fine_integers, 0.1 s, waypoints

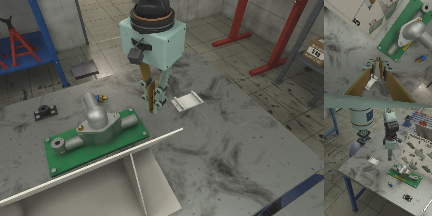R 735 -507 98, -1 0 -100, 47 -88 0, 12. Camera 923 -121 538, -33 -60 -73, -88 47 2
73527,-50724,9849,-30459,-7635,130,1185

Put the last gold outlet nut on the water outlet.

77979,-52481,12442,-29271,-11446,31,0
